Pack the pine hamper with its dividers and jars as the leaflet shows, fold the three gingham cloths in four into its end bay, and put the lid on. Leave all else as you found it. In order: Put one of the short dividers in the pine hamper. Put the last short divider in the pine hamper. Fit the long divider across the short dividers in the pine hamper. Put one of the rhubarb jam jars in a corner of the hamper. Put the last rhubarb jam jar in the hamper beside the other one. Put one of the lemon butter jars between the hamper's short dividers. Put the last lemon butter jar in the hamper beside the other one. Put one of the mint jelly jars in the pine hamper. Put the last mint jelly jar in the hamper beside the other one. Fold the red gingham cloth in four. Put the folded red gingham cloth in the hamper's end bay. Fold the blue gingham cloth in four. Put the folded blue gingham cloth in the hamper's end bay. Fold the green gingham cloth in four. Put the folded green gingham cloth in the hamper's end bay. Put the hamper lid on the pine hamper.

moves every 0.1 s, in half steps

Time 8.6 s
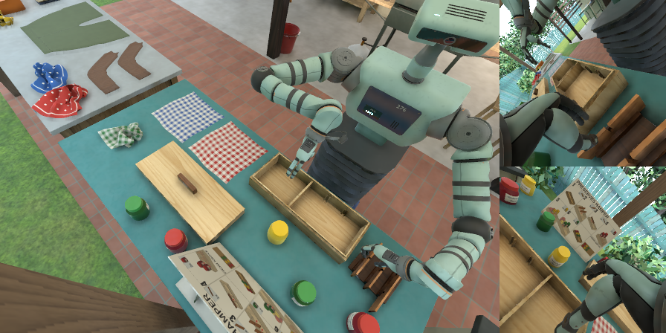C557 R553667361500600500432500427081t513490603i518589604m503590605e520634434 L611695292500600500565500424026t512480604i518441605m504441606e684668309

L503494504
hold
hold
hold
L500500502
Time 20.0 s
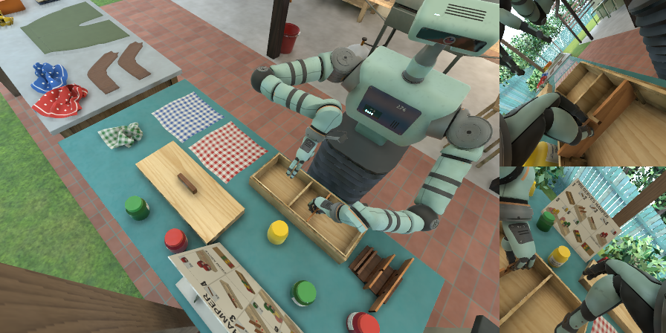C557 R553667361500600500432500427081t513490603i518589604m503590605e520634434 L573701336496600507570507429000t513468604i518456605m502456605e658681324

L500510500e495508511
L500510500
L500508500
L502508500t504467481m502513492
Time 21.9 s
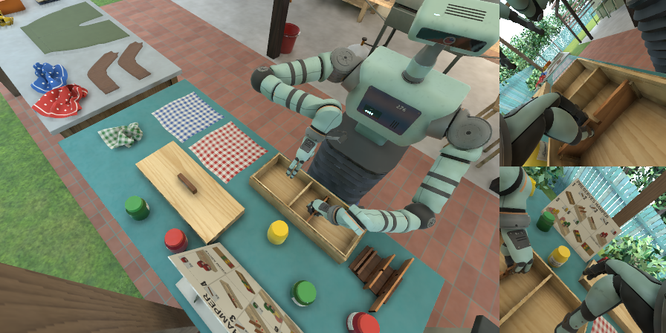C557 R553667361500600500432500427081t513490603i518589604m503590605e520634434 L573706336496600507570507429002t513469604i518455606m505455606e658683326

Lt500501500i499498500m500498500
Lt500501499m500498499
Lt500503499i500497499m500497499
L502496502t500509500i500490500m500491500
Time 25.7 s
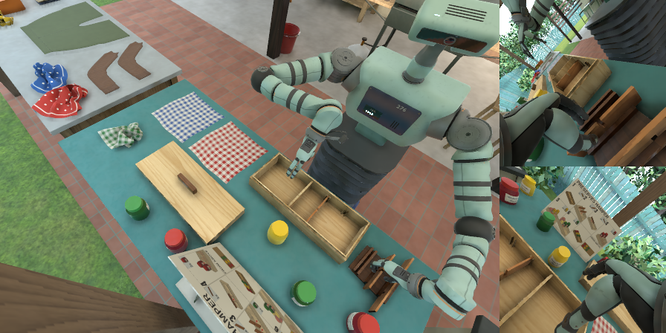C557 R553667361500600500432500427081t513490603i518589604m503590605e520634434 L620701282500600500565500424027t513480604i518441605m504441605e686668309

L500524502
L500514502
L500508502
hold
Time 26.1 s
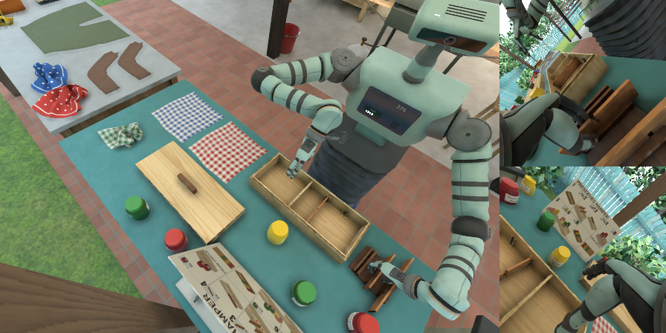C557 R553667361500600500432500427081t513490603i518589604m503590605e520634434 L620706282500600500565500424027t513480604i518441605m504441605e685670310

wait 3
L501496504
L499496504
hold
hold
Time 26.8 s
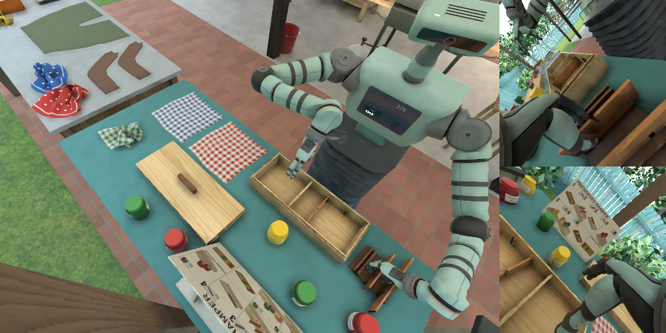C557 R553667361500600500432500427081t513490603i518589604m503590605e520634434 L619706282500600500565500424027t513480604i518441605m504441605e685670311

hold
Lt500496500i500504500m500504500
hold
Lt500496500i500504500m500505500
Lt500497500i500505500m500505500
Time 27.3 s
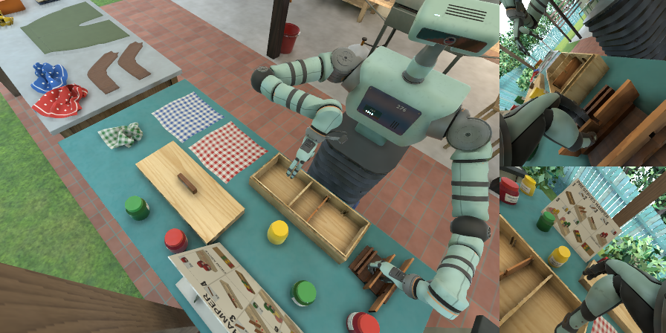C557 R553667361500600500432500427081t513490603i518589604m503590605e520634434 L619706282500600500565500424018t513476604i517445605m504446605e685670311

Lt500497500m500505500
Lt500497500i500505500m500505500
Lt500497500i500505500m500505500
Lt500497500i500505500m500505500
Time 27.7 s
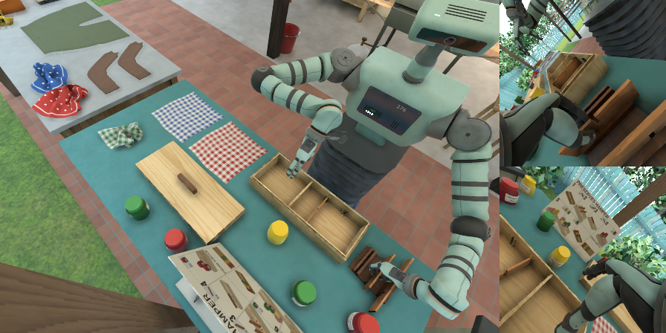C557 R553667361500600500432500427081t513490603i518589604m503590605e520634434 L619706282500600500565500424009t513473604i518451605m504452605e685670311

Lt500497500i500505500m500505500
Lt500496500i500505500m500505500
Lt500496500i500505500
Lt500493498i500505498m500502498
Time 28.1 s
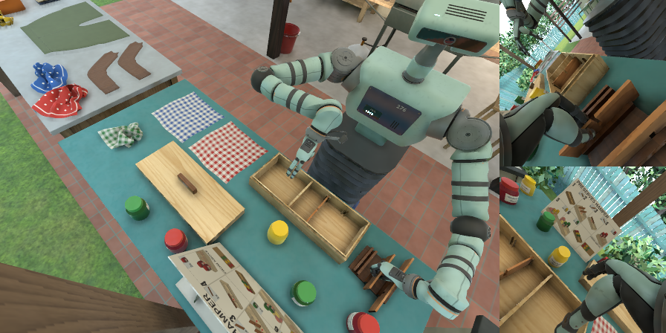C557 R553667361500600500432500427081t513490603i518589604m503590605e520634434 L619706282500600500565500424004t513471605i518455606m504456606e685670311

Lt502479491i499513493m500506495
Lt504468482i498520487m500511493
Lt505466480i498522486m501512493
Li497523486m502513493
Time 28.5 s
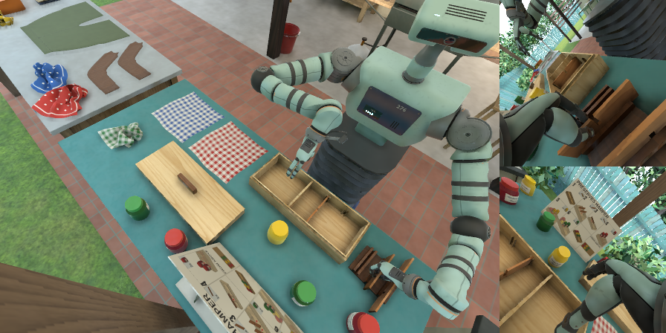C557 R553667361500600500432500427081t513490603i518589604m503590605e520634434 L619706282500600500565500424000t512469604i518457605m501456604e685670311

Li498523487
hold
hold
L500492502
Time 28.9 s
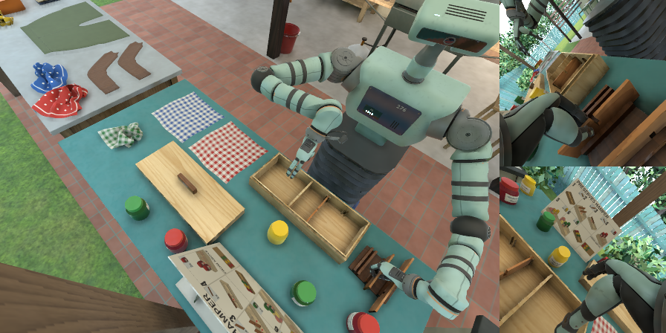C557 R553667361500600500432500427081t513490603i518589604m503590605e520634434 L619706282500600500565500424000t513468603i517456605m502456605e685670311

L500488502
L501482504
L503476504
L502470502
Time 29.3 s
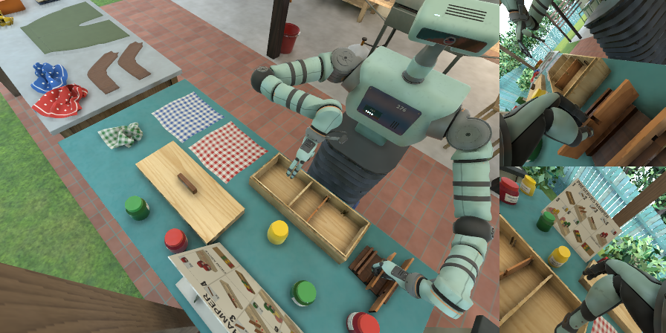C557 R553667361500600500432500427081t513490603i518589604m503590605e520634434 L619702282500600500565500424000t513468603i517456605m502456605e686669310

L500464502
L497456505
L495450507
L491448511
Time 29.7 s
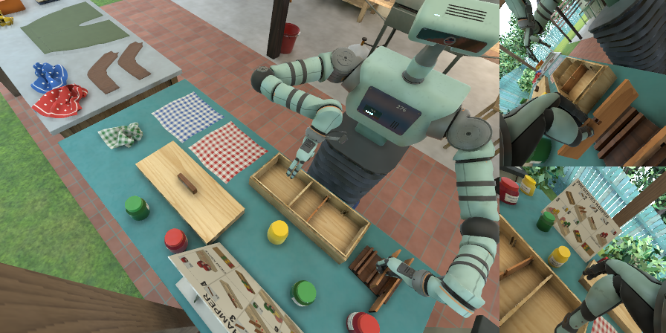C557 R553667361500600500432500427081t513490603i518589604m503590605e520634434 L618693283500600500565500424000t513468603i517456605m502456605e687664307

L487448520
L476454534502498502500e487492496
L468466545503496504500
L459480558503496504500
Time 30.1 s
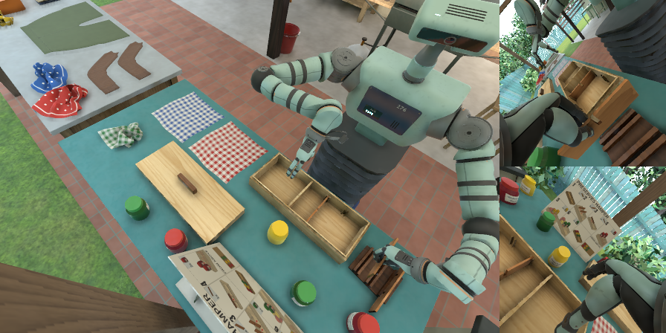C557 R553667361500600500432500427081t513490603i518589604m503590605e520634434 L612684290499600501566501425000t513468603i517456605m502456605e686662306

L453492569504496501500
L449496572505494503500
L449496572503494504500e468528515
L451498573503494504500e464528517
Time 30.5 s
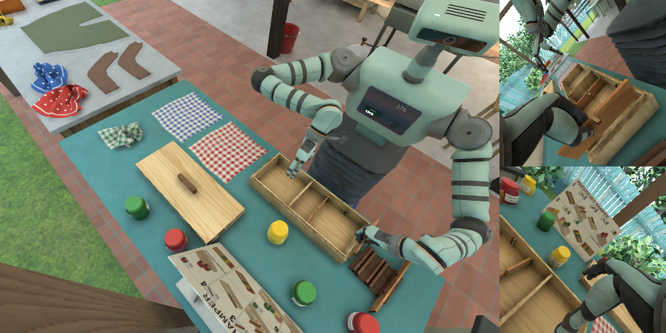C557 R553667361500600500432500427081t513490603i518589604m503590605e520634434 L601684306497600503569504428000t513468603i517456605m502456605e681667308

L453498569505496503500e464526517
L456502561505496503500
L461508552
L471512538
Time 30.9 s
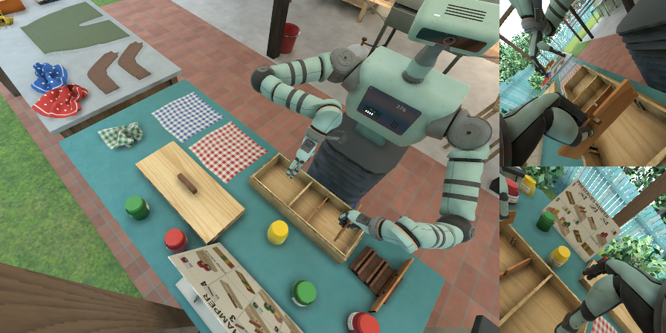C557 R553667361500600500432500427081t513490603i518589604m503590605e520634434 L591686318496600505571506430000t513468603i517456605m502456605e674671311

L479514525
L486510516t504468481i498524485m502514492
L493504509
L499500504500498502500
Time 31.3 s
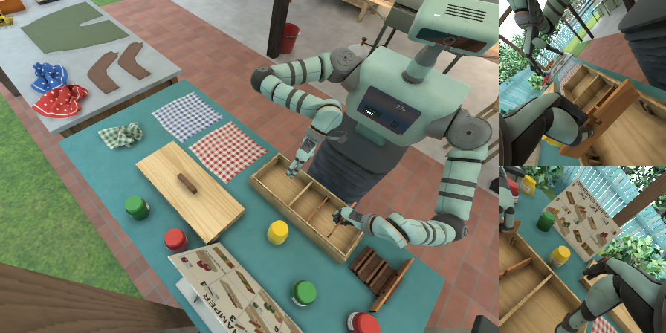C557 R553667361500600500432500427081t513490603i518589604m503590605e520634434 L588688321496600505571507430000t513468603i518456605m503456605e671674313

hold
L500498502
hold
hold
L502498502500502500500
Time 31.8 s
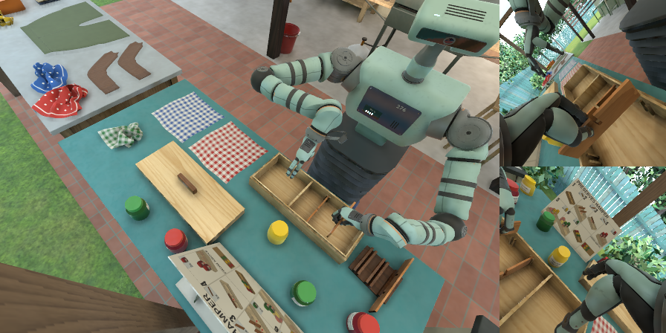C557 R553667361500600500432500427081t513490603i518589604m503590605e520634434 L588689321495600505572507430000t513468603i518456605m503456605e671674314

L502500502
L500502500500502500500
L500504500502502500500
L500506502
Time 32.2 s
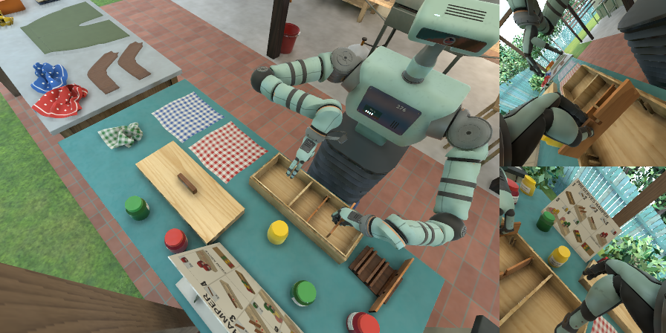C557 R553667361500600500432500427081t513490603i518589604m503590605e520634434 L588690321495600506570508429000t513468603i518456605m503456605e671674314

L500506502
L500506502
L502506502
L502508502
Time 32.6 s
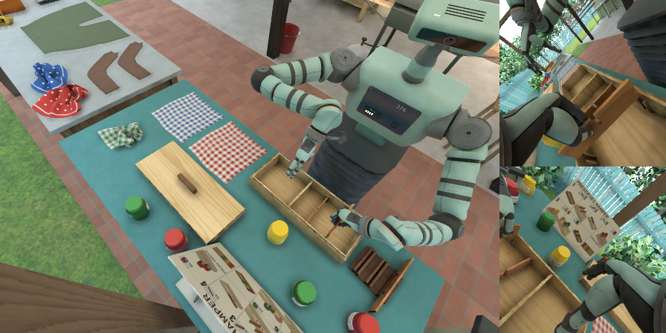C557 R553667361500600500432500427081t513490603i518589604m503590605e520634434 L588692321495600506570508429000t513468603i518456605m503456605e671675315

L500508502
L500506502
L502506502
L502506502
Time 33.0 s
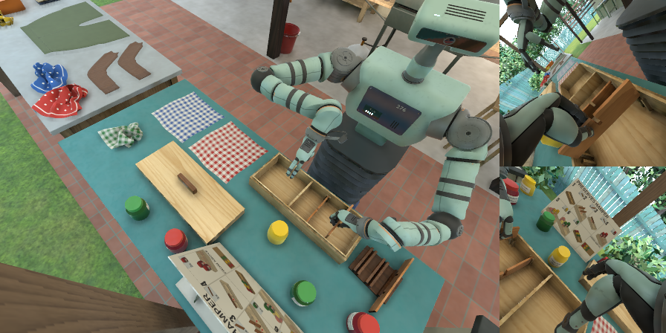C557 R553667361500600500432500427081t513490603i518589604m503590605e520634434 L588694321495600506570508429000t513468603i518456605m503456605e671676316

hold
hold
L500498502
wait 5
L502498502498498500500
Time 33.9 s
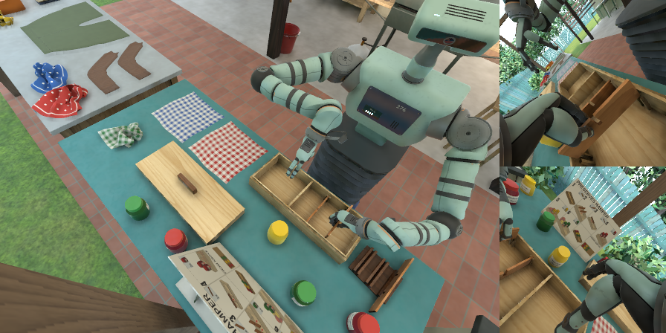C557 R553667361500600500432500427081t513490603i518589604m503590605e520634434 L588695321495600506570508429000t513468603i518456605m503456605e671677316

L502502502
L502504500
L502504502
L502504502
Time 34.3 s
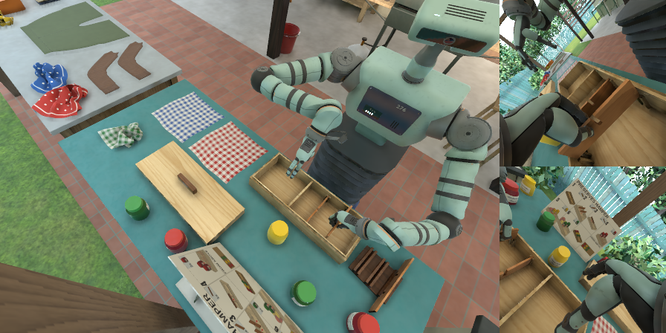C557 R553667361500600500432500427081t513490603i518589604m503590605e520634434 L588696321495600505571507430000t513468603i518456605m503456605e671678316

L502504502e495508509
L500504502
hold
hold
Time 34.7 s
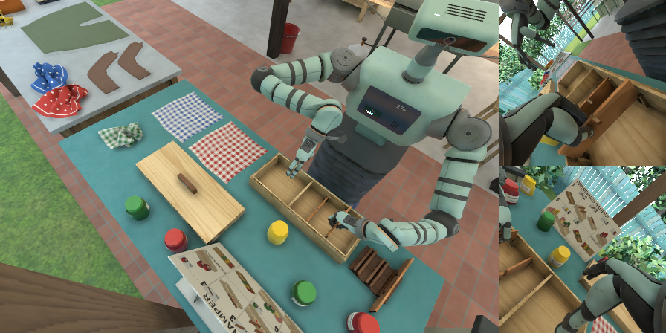C557 R553667361500600500432500427081t513490603i518589604m503590605e520634434 L588697321495600505571507430000t513468603i518456605m503456605e671679318

hold
L502498502
L502500502
L502504502
L502506500
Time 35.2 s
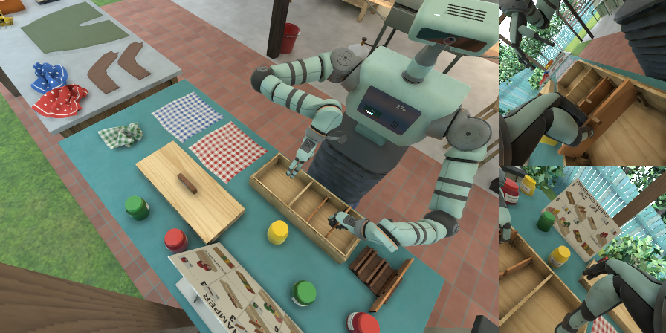C557 R553667361500600500432500427081t513490603i518589604m503590605e520634434 L588699321495600505571507430000t513468603i518456605m503456605e671679318

L500508500
L500508502
L502508502
L502508502
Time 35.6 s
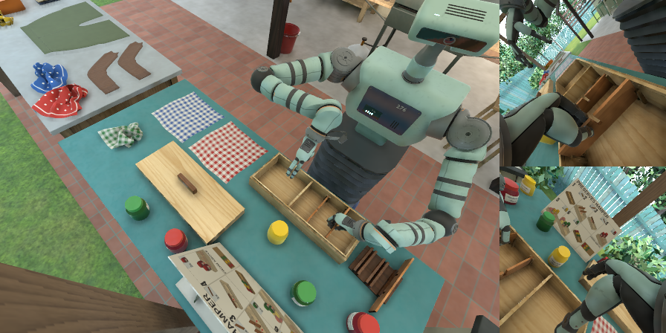C557 R553667361500600500432500427081t513490603i518589604m503590605e520634434 L588701321495600505571507430000t513468603i518456605m504456605e671680319

L500506502
L500506502
L502508502
L502508502
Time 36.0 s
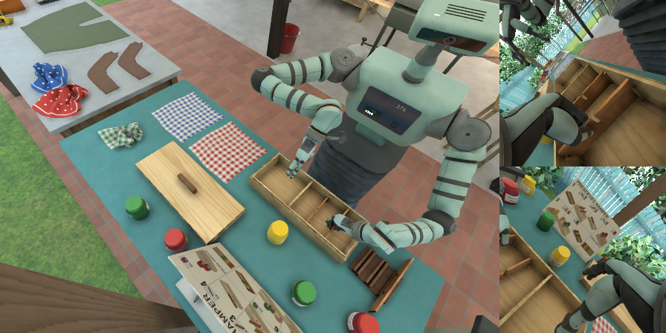C557 R553667361500600500432500427081t513490603i518589604m503590605e520634434 L588703321495600505571507430000t513468603i518456605m504456605e672681320

L500508502
L500508502
L502508502
L502506502
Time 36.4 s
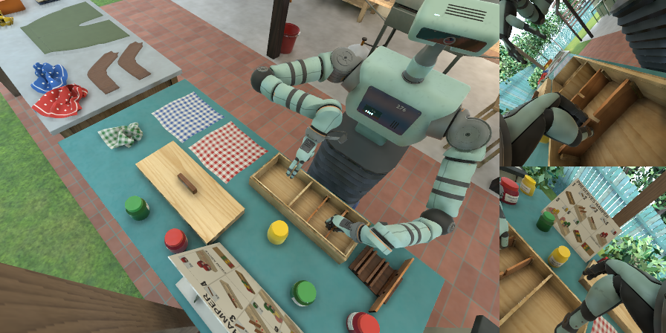C557 R553667361500600500432500427081t513490603i518589604m503590605e520634434 L588706321495600505571507430000t513468603i518456605m504456605e672682321

L502506502
L502506502
L500498502
hold
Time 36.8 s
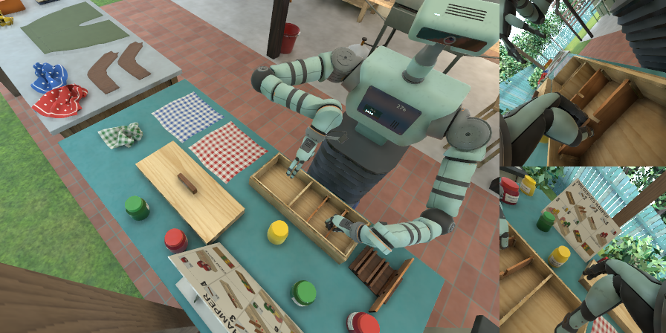C557 R553667361500600500432500427081t513490603i518589604m503590605e520634434 L588706321495600505571507430000t513468603i518457605m504456605e672682321

L502498500
hold
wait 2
Lt504468482i498522487
Lt502484494i499511495m500507497
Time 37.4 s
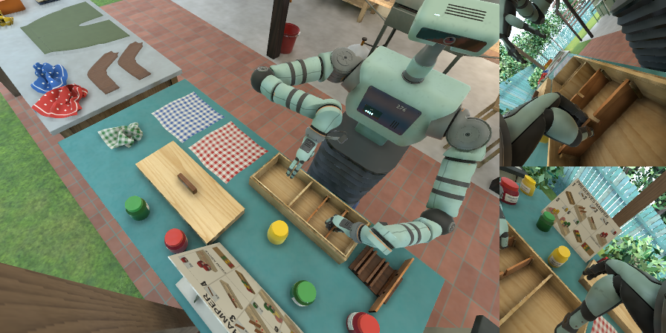C557 R553667361500600500432500427081t513490603i518589604m503590605e520634434 L588706321495600505571507430000t513468604i518457605m504456605e672682321

Lt500501500i500499500m500501500
Lm500499500
Lt500501500i500499500m500498500
Lt500501500i500498500m500498500
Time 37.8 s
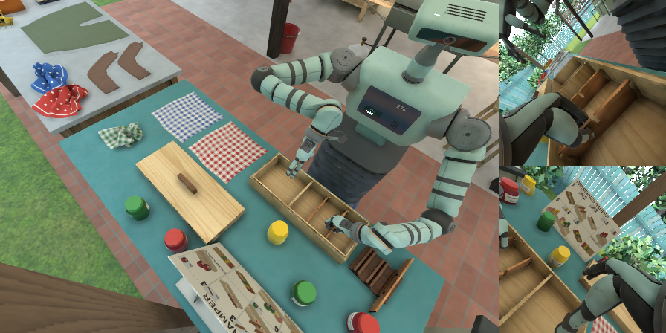C557 R553667361500600500432500427081t513490603i518589604m503590605e520634434 L588706321495600505571507430004t513471604i518455605m503454605e672682321

Lt500502500i500497500m500497500
Lt500509500i500489500m501490500
Lt500510500i500488500m500488500
Lt500507500
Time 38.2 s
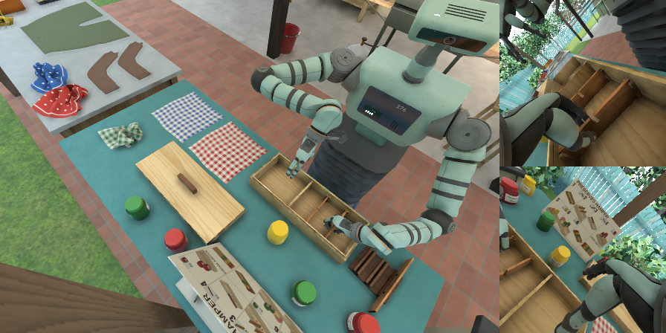C557 R553667361500600500432500427081t513490603i518589604m503590605e520634434 L588706321495600505571507430020t512478604i518446605m504446605e672682321

hold
hold
hold
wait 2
L500492502
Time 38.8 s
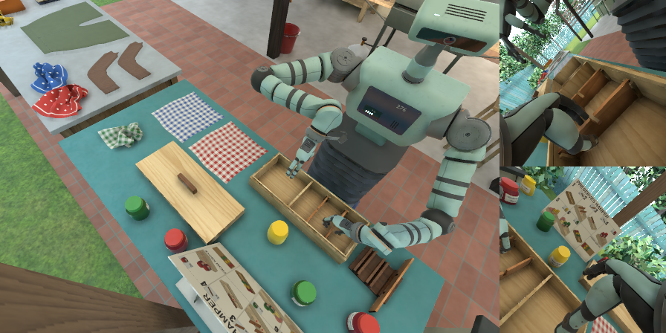C557 R553667361500600500432500427081t513490603i518589604m503590605e520634434 L588706321495600505571507430027t512481604i518441605m503441606e672682321

L500486502
L502476502
L502466502
L504456499
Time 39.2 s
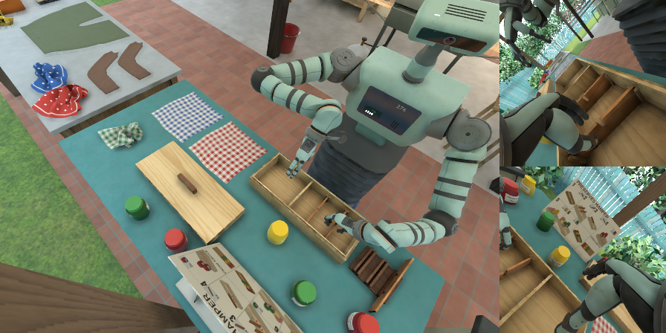C557 R553667361500600500432500427081t513490603i518589604m503590605e520634434 L588702321495600505571507430027t512481604i518441605m503441606e672680319

L509452493
L520452483
L530454472
L541462460500502500500
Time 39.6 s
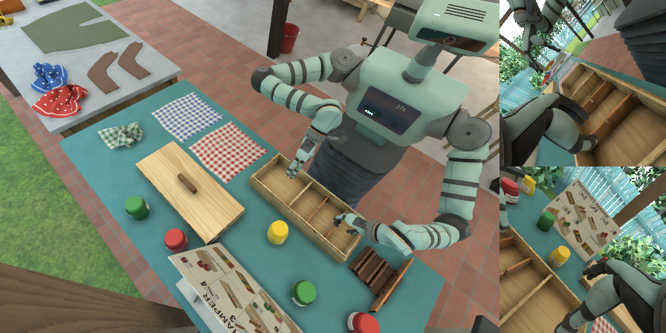C557 R553667361500600500432500427081t513490603i518589604m503590605e520634434 L593691316495600505571507430027t512481604i518441605m503441606e675674314

L550474449498504498500e530476482
L557484442e532480485
L558492438497504496500e534480485
L560498435497504496500
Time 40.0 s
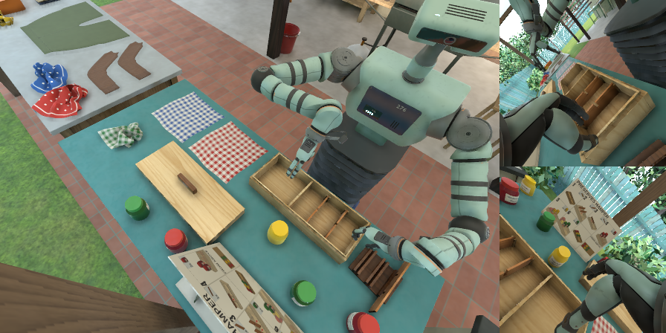C557 R553667361500600500432500427081t513490603i518589604m503590605e520634434 L606688302497600504569505428027t512481604i518441605m503441606e683670310

L560496435497504496500
L560496435495506497500
L560498435495506497500
L558500438
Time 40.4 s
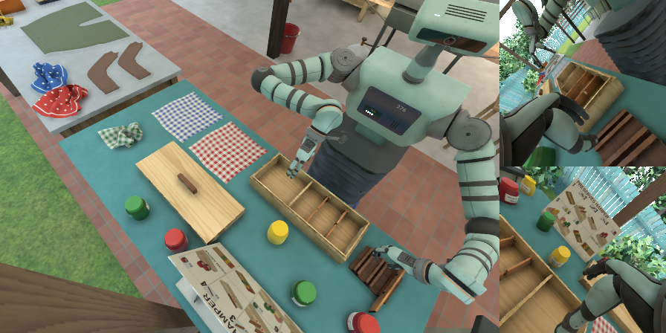C557 R553667361500600500432500427081t513490603i518589604m503590605e520634434 L619688288498600502566503425027t512481604i518441605m503441606e690664307

L555506442497502496500e511486494
L548516451495504497500e504496499
L541526460
L529534474
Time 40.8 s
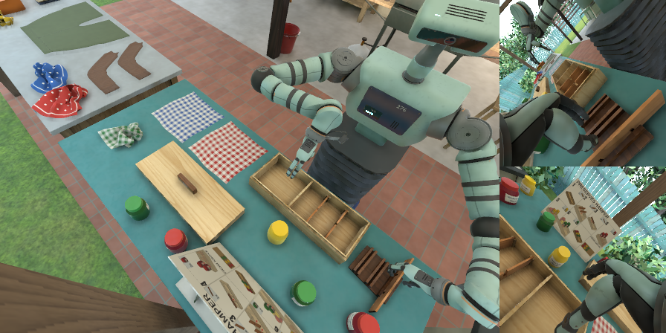C557 R553667361500600500432500427081t513490603i518589604m503590605e520634434 L629693277499600501565501424027t512481604i518441605m503441606e693662307

L518538485
L511536492
L506532499
L500528502
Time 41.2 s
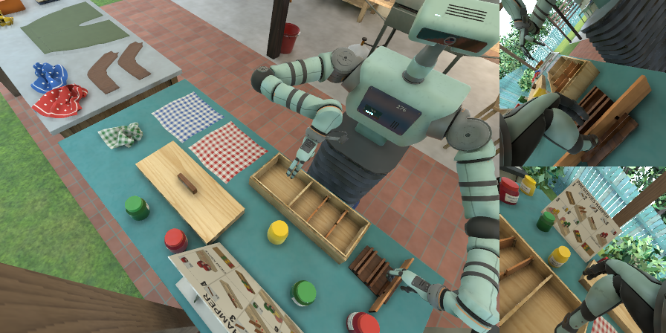C557 R553667361500600500432500427081t513490603i518589604m503590605e520634434 L631702275500600501565501424027t512481604i518441605m503441606e693666308

L500524502
L501516504
L501508504
hold
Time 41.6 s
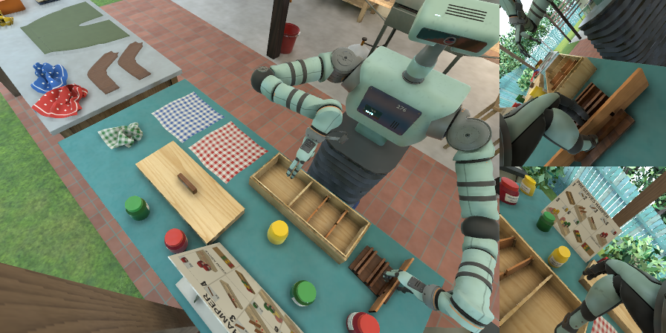C557 R553667361500600500432500427081t513490603i518589604m503590605e520634434 L631706275500600500565500424027t512481604i518441605m503441606e692668310

L500498502
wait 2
Lt500498500i500502500m500503499
Lt500496500i500504500m500506499
Lt500496500i500504500m500505500
Lt500496500i500505500m500504500
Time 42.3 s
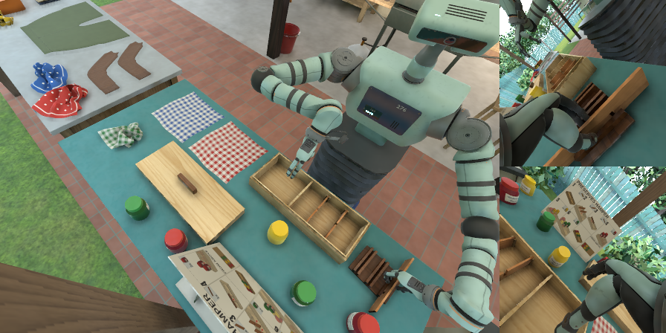C557 R553667361500600500432500427081t513490603i518589604m503590605e520634434 L631706275500600500565500424020t513478604i518444605m503446605e692668310

Lt500497500i500505500m500504500
Lt500497500i500505500m500505500
Lt500497500i500505500m500504500
Lt500497500i500505500m500505500
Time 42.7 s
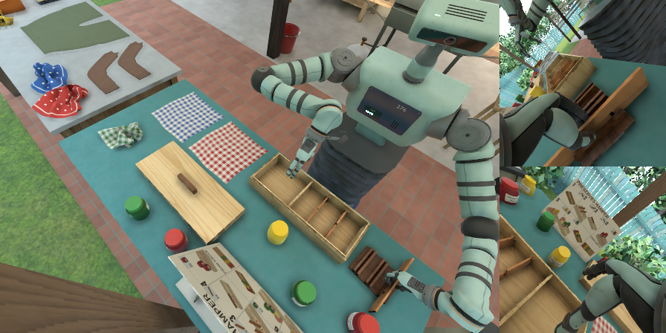C557 R553667361500600500432500427081t513490603i518589604m503590605e520634434 L631706275500600500565500424012t513474604i518450605m503451605e692668310

Lt500497500i500505500m500505500
Lt500496500i500505500m500505500
Li500505500m500505500
Lt500501500i500503500m500501500
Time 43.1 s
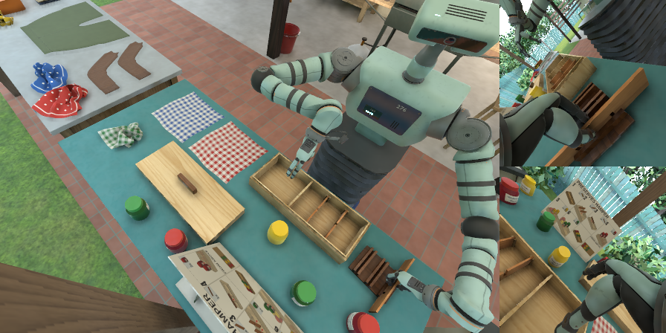C557 R553667361500600500432500427081t513490603i518589604m503590605e520634434 L631706275500600500565500424004t513472604i518455606m503456606e692668310

Lt501486495i499509495m501504497
Lt503473487i498517490m501508494
Lt505464480i498522486m501511493
Lt505466481
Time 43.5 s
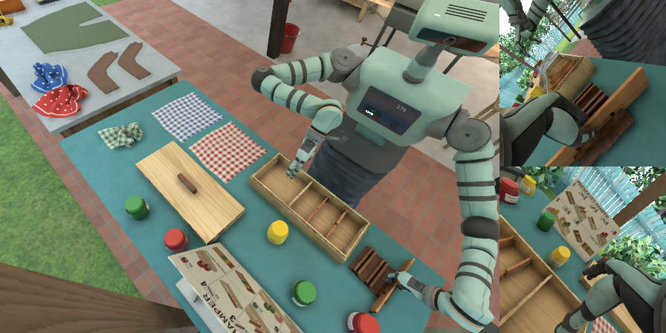C557 R553667361500600500432500427081t513490603i518589604m503590605e520634434 L631706275500600500565500424000t513469603i518457605m503456604e692668310

Li498522487m501512494
hold
hold
L500492502
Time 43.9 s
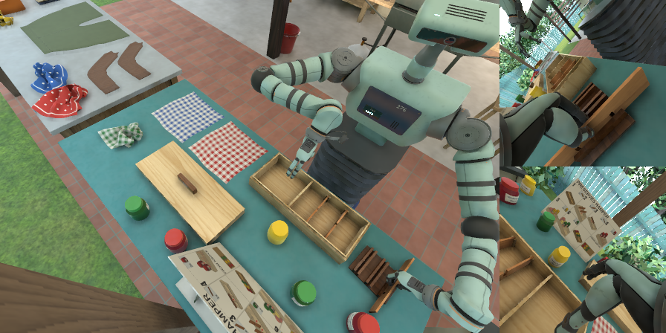C557 R553667361500600500432500427081t513490603i518589604m503590605e520634434 L631706275500600500565500424000t513469603i518457605m503456605e692668310

L500488502
L500482502
L501476504
L501470504
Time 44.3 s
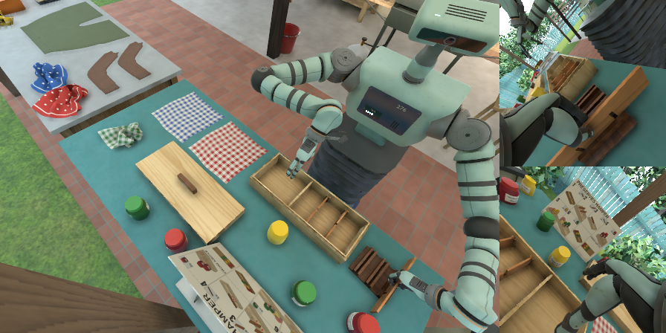C557 R553667361500600500432500427081t513490603i518589604m503590605e520634434 L631703275500600500565500424000t513469603i518457605m503456605e692666309

L500464502
L499456504
L499452508
L497446510
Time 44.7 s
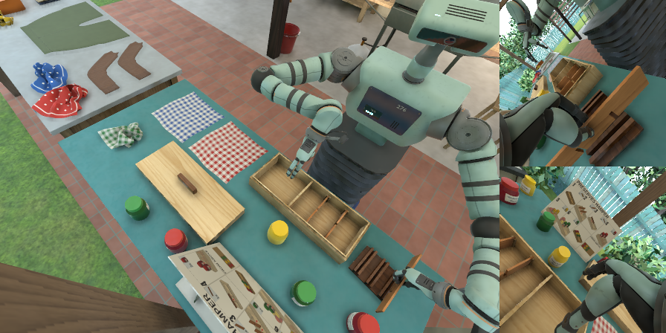C557 R553667361500600500432500427081t513490603i518589604m503590605e520634434 L631694276500600500565500424000t513469603i518457605m503457605e694662307

L496442513500498500500e501478490
L492446517500494500500
L487456522502488502500
L483472526502482502500
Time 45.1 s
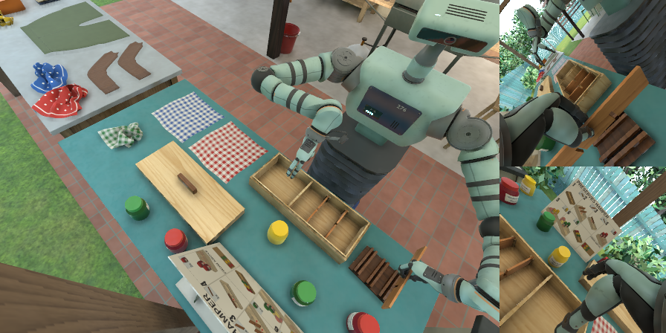C557 R553667361500600500432500427081t513490603i518589604m503590605e520634434 L629683279500600500569500427000t513469603i518457605m503457605e696658305

L478484529500476502500
L474490532500472502500
L475496536500472502500
L475496536500470502500
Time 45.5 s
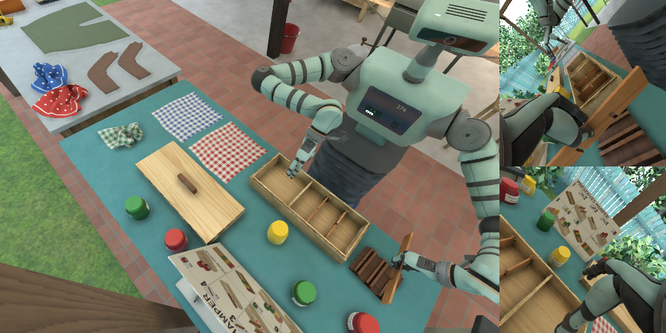C557 R553667361500600500432500427081t513490603i518589604m503590605e520634434 L623682285499600500582501442000t513469603i518457605m503457605e699661307

L474496534500470502500e502526514
L474498534500470502500
L472496534501470504500
L473496536501470504500
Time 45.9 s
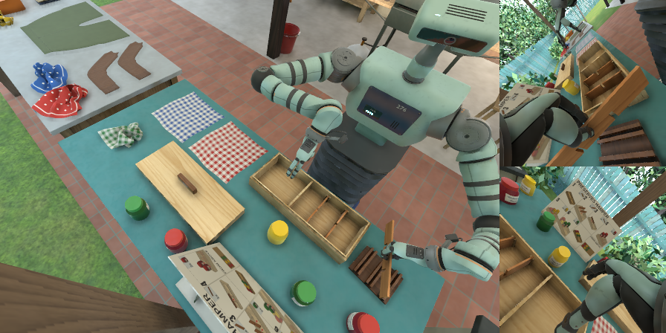C557 R553667361500600500432500427081t513490603i518589604m503590605e520634434 L617682292498600499593502463000t513469603i518457605m503457605e700665310

L475496536500470502500
L474496534500470502500
L472498534500470502500
L475498536500470502500
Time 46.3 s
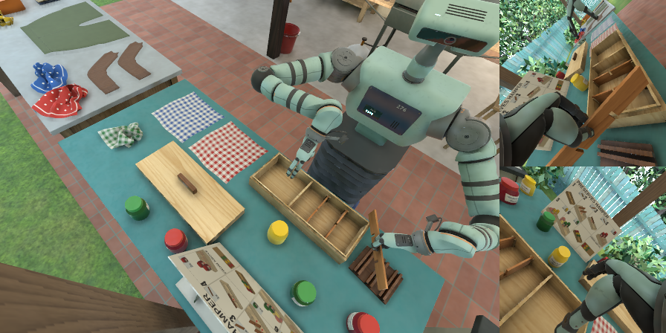C557 R553667361500600500432500427081t513490603i518589604m503590605e520634434 L611682299497600499599503485000t513469603i518457605m503457605e700668312

L475496536500470502500e485516506
L474496534500472502500
L472496534500472502500
L474498534500470502500
